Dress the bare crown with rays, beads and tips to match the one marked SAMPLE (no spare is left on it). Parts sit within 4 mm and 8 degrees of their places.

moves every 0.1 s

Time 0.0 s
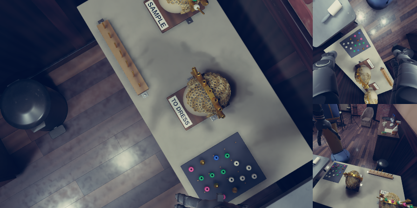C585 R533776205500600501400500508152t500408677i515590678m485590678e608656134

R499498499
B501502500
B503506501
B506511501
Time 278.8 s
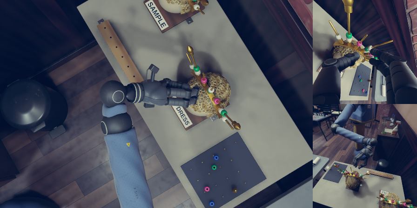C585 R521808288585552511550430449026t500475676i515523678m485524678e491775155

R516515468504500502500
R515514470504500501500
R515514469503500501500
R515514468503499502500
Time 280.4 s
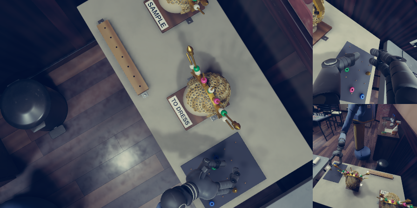C585 R556841223572561533565458437026t500475676i515523678m485524678e438834096

R523523454506499503500e461521504
R520525459506499503500e473513501
R516530465505499503500
R510528478
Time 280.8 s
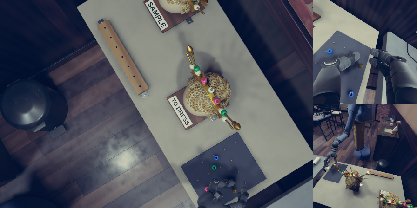C585 R564851208569562539568466435026t500475676i515523678m485524678e425841096

R504524489
R501513497
R499505499500500500500
hold
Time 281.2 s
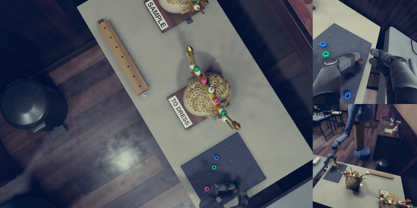C585 R566860204568562540568467435026t500475676i515523678m485524678e423841095

hold
hold
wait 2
R501507500
R502515500501500500500e502499499
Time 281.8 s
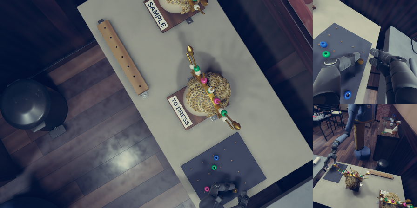C585 R566860204568562540568467435026t500475676i515523678m485524678e423841095

R502517500
R501513500
R499510500
R499509499
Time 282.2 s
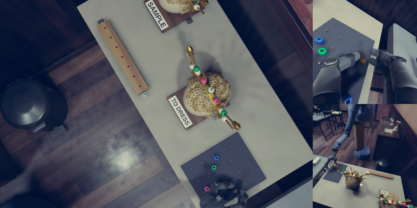C585 R567868205568562540568468435026t500475676i515523678m485524678e422841094

R499505499
hold
hold
Rt500503501i500496500m500495500
Rt500509501i500495500m500494500
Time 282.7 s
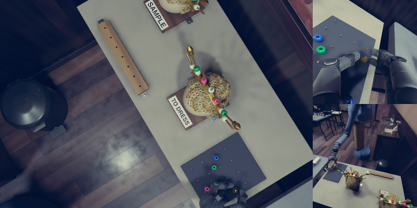C585 R567870204568561540568468434025t500475676i515523678m485523678e422842094

Rt500504500i500495500m500494500
Rt500506500i500495500m500495500
Rt500502499i500499500m500499499
Rt500506498i500498499m500496498
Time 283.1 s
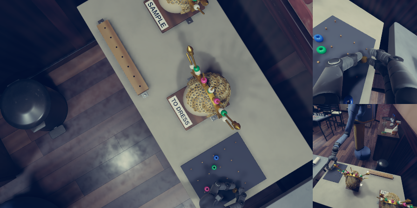C585 R567870204568562540568468434013t500481677i515517678m485518679e422842094

Rt500510496i500495498m500493497
Rt500511495i500493497m500490496
R499496499
R499485500t500509497m500489497
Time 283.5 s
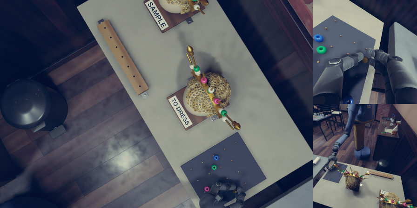C585 R567869204568561540568468434007t500485675i515511675m485518678e422842094

R498472502m500488496
R494460509t500508498e508498507
R489455517t500508497i500499500e510498511
R484456526500501500500
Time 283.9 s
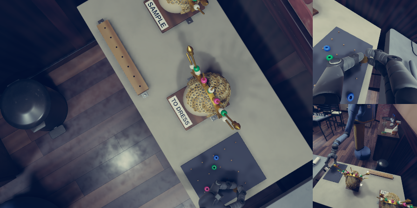C585 R564855208568561540568468434006t500485676i515510675m485518678e424841096

R481460533500502500500
R479464535500502500500t500507497
R479463536m500488496e515495518
R479462536500502500500t500506498i500501501e519493517
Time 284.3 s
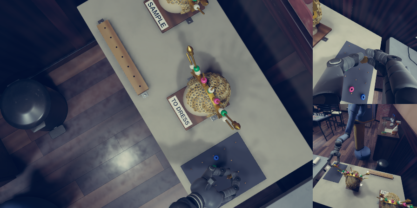C585 R557842220569561539567468433006t500485676i515510675m485518678e428841104

R479463534e522492517
R478463535500502500500e523491519
R479462535t500506498m500491497e525488519
R479461535500501500500t500505498i500501500e527486521
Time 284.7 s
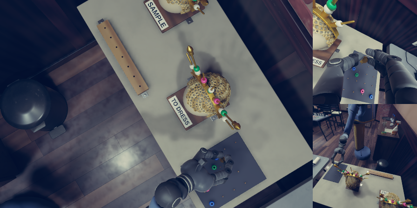C585 R548825237570561537565468431007t500485676i515511676m485518678e438836110

R479463534500502500500t500504498m500492497e528484522
R479463534i500502501m500492498e528484525
R478462536500501500500m500491497e528482528
R479462534500501500500t500505498i500501500m500490497
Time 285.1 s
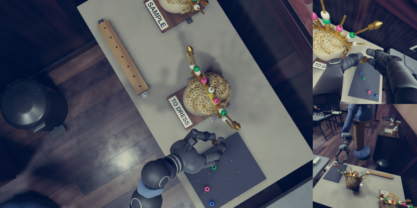C585 R539810252571561535563467429008t500484676i515512677m485518678e453827118

R478462535500502500500t500506498i500499499
R478462535
R479461535501501500500i500499500
R478462535501501501500
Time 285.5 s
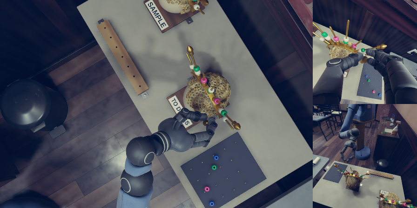C585 R531796266572561533561467428008t500484676i515512676m485518678e465817130

R478462534500502501500
R480466531
R482469528500501500500
R486476520
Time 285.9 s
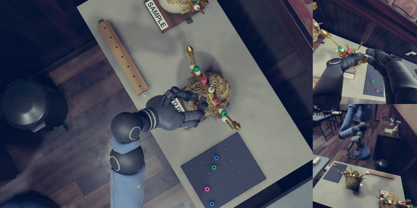C585 R523782280573561531559467426008t500484676i515511676m485518678e472807146

R491482513
R495490506t500505498i500501500m500492497
hold
Rm500491497
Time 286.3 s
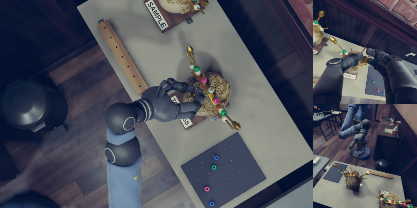C585 R520778284573561531559468426008t500484676i515512676m485518678e472805151

R499498499501500500500
hold
Rt500506498m500490497
Ri500499500
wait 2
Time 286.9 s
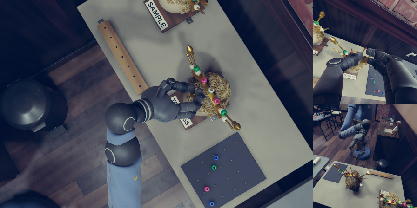C585 R520778284572561532559468426008t500484676i515512676m485517679e472805151

R510499505498500498500t500505498i500501500m500492497
R522500511497500496500
R530499515496500495500m500493497
R531500515496500495500t500504499m500492497
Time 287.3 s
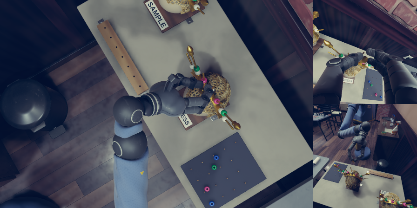C585 R527778287575560529558464427008t500484676i515512676m485517679e476800153

R524501512497500495500t500505499m500491497
R515503507498500497500t500506498
R506502502t500506498
Rt500505498m500493497
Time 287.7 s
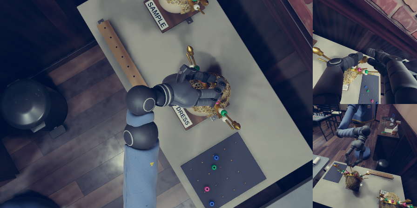C585 R536780292578557526555457428009t500484677i515513676m485517678e480794154

R499498499
Rt500504499i500501501m500493498
hold
R499499499501499499500t500504498m500492497
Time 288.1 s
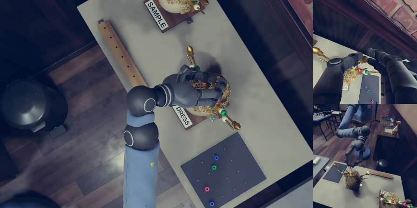C585 R536780292578557526555458428009t500483677i515513677m485517678e480794154

R499501499t500504498m500494498
Rt500503499i500501500
R499500499
R499500499t500504499m500493498
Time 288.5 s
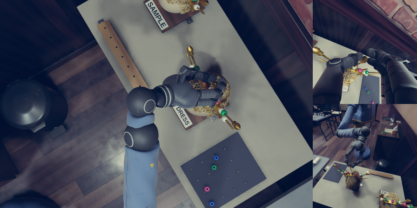C585 R537781292578556528556458429010t500483677i515514677m485517678e480794153

Rt500505498
R499500498m500494498
Rt500504498
R499500499
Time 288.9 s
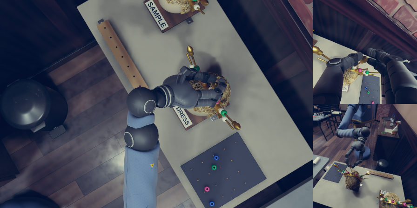C585 R537782292578556528556458429010t500483677i515514677m485517678e480795153

hold
R498500499t500505498i500499499m500493497
R498500499t500506498i500498499m500492497
R499501499t500507498
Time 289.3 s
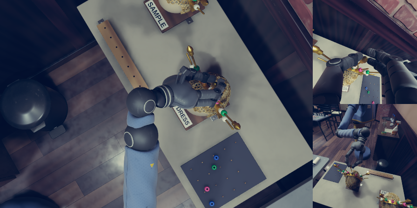C585 R536783292578556528556458429009t500483677i515514676m485517678e480795153

R499501499t500508497i500498499m500491497
R499501499
R499500499t500507497i500499500m500492497
R499500499t500506498
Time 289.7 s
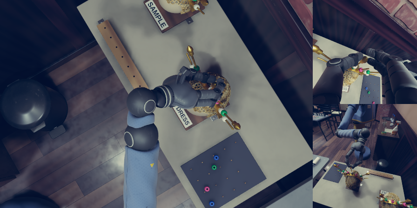C585 R537784292578556528556458429008t500484676i515512676m485517678e480795152

R499500498
R499500498m500491497
R499500499m500492497
R498500499t500505498i500501500
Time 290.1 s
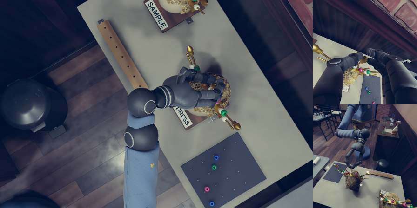C585 R537785292578556528556458429008t500484677i515512676m485517678e480795152

R499501499m500493497
R499498499m500493498
Rt500504499
hold
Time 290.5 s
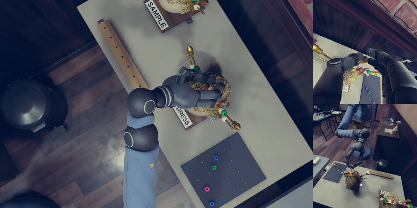C585 R537785292578556528556458429008t500484676i515513676m485518678e480795152

hold
Rm500491497
hold
Rt500502499m500495498
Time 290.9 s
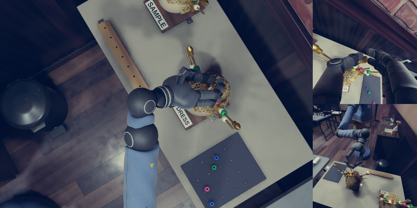C585 R537785292578556528556458429009t500484677i515513676m485518678e480795152

Rt500501500m500499500
Rt500499500i500501500m500502500
Rt500497500i500503500m500503500
Rt500496500i500505500m500504500
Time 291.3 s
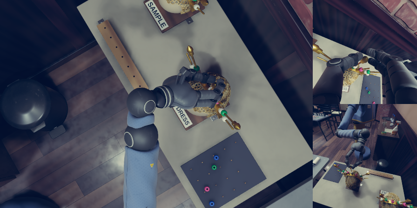C585 R537785292578556528556458429012t500483677i515514676m485520679e480795152

Rt500491500i500509501m500507500
Rt500492500i500509502m500505500
hold
Ri500504501
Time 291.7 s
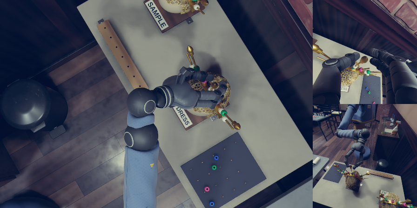C585 R537785292578556528556458429028t500474677i515523678m485526679e480795152

Rm500500499
Ri500502500
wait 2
R493494489
R487490479
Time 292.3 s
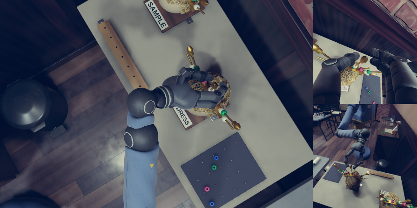C585 R536784291578556527556458429030t500473677i515525678m485526678e480795151

R483487472
R482487470
R477490470503501499500
R473495471506501499500
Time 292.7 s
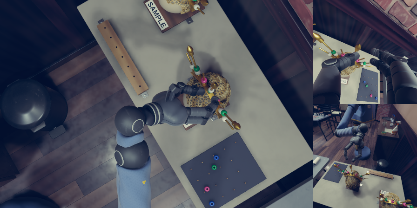C585 R529781280578556528556458428030t500473677i515526678m485526678e481797141

R469500473510502499500
R465505475513502500500e512490460
R465506477514502499500e517479460
R467506479514502499500e522467464
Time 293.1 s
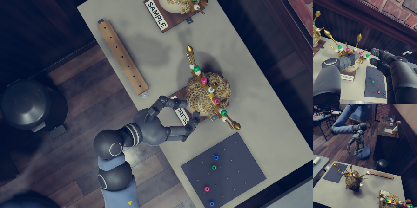C585 R514782269579549536554472421030t500473677i515526678m485526678e487791124

R474504483511501500500e523462474
R480504488508500500500e516470484
R488502493504501500500e507486492
Re500500497
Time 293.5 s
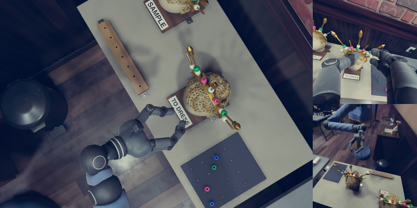C585 R506784264580543541553481417030t500473677i515526678m485526678e497774117

R498498499500500501500
hold
hold
hold
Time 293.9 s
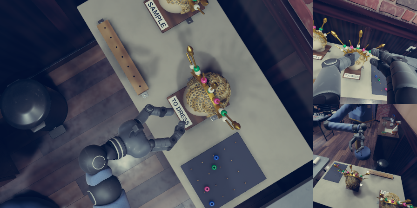C585 R506784264580544541553482417030t500473677i515526678m485526678e496776116

hold
hold
hold
hold
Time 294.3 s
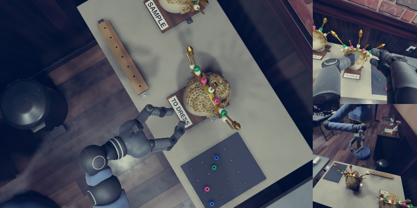C585 R506784264580544541553482417030t500473677i515526678m485526678e496776116

hold
hold
hold
hold
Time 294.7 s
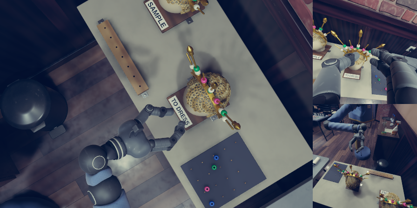C585 R506784264580544541553482417030t500473677i515526678m485526678e496776116

done
